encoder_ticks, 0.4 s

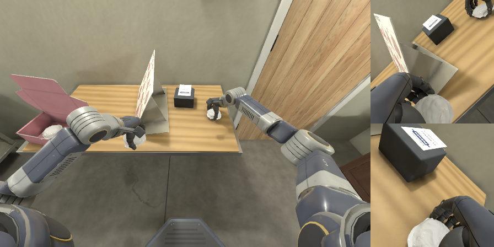R joints 27 68 -77 52 62 -49 11, 691 -158 791, -2 7 -100, 97 25 0, 68, tips 15 6 124, 21 88 125, 4 89 126, -13 84 121, -27 85 109. L joints 62 61 -75 126 47 -90 39, 429 187 913, 0 0 -100, -98 17 0, 68, tips 16 -6 124, 21 -89 126, 4 -90 125, -13 -86 122, -28 -86 109. Torso joints 507. Base. Head 0 49. Camera 112 0 1366, 66 0 -75, 0 -100 0
2352,2821,1169,2638,2753,1494,2177,68,15,6,124,21,88,125,4,89,126,-13,84,121,-27,85,109,2757,2742,1190,3481,2584,1027,2494,68,16,-6,124,21,-89,126,4,-90,125,-13,-86,122,-28,-86,109,507,0,0,2048,2047,2603

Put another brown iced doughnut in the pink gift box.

2384,2868,1187,2720,2754,1416,2216,65,15,7,124,21,87,125,4,88,126,-13,83,121,-27,85,109,2756,2743,1191,3482,2586,1026,2495,66,15,-9,124,21,-90,126,4,-89,125,-12,-85,122,-28,-87,109,507,0,0,2048,2048,2603
